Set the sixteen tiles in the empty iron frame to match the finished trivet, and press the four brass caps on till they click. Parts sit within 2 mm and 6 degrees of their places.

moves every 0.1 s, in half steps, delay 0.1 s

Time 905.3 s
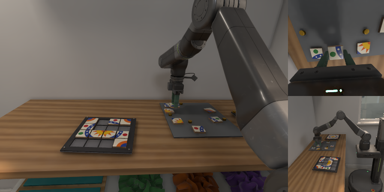C520 R541583447500600500504500400047e545480366

R401498458500502500500
R401498458
R401498458
R401500458
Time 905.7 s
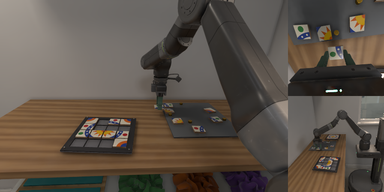C520 R519583439500600500503500400047e535478360

R401498458500502502500
R401498458
R401498460500502500500
R401498460
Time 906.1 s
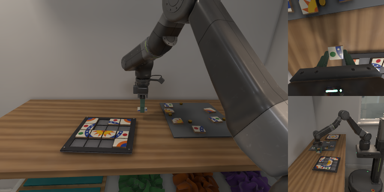C520 R497583430500600500502500400047e525478355

R401498458
R401498458500502502500
R401500458
R405502460
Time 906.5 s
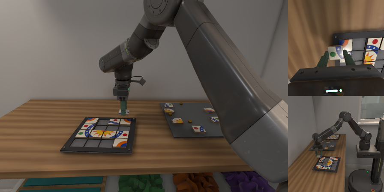C520 R475584422500600500501500400047e514481350

R416508465
R432516471500502500500
R460520482
R485518492
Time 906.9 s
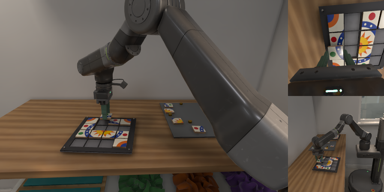C520 R457586415501600500500500400047e504486347

R498508498
hold
R502498498
hold
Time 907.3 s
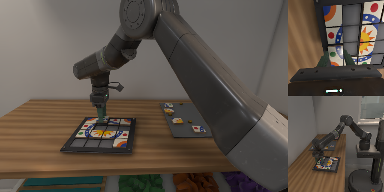C520 R454589414500600500499500400047e503487347

hold
hold
R504496500
R506496499
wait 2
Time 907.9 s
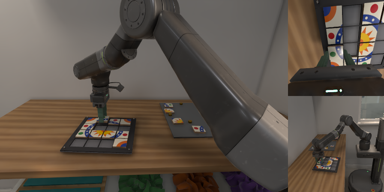C520 R455589414500600500499500400047e503487347

hold
R500506498500502500500
R500512498
R502514498
R502510498
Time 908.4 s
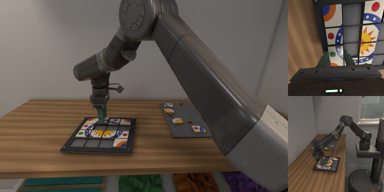C520 R455590414500600500498500400047e502488347

R502506498
hold
hold
R502498498500500502510
hold
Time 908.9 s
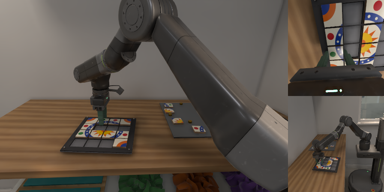C520 R455592414500600500498500400047e502489347

hold
hold
hold
hold
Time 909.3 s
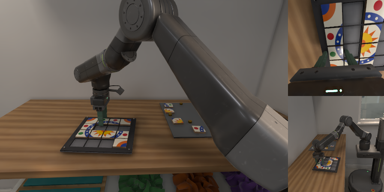C520 R455592414500600500498500400057e502488347

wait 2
R502482500
R508468501
R530462517
R556468532
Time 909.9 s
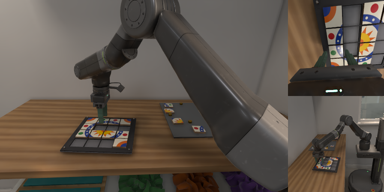C520 R456588414500600500499500400057e503487347

R578480548
R590490555
R595494558
R595496558
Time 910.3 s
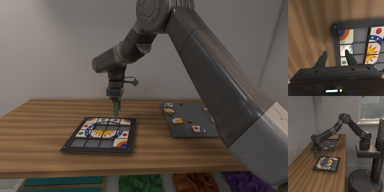C520 R472584425499600500498500400057e511484351

R595498558500500498500
R595498558
R595498558
R597498556
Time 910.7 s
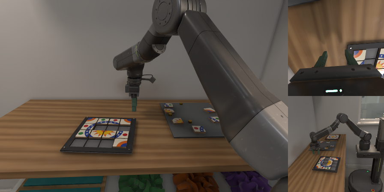C520 R492584438500600500498500400057e520485359

R597498558
R595498558
R595500558
R595498558
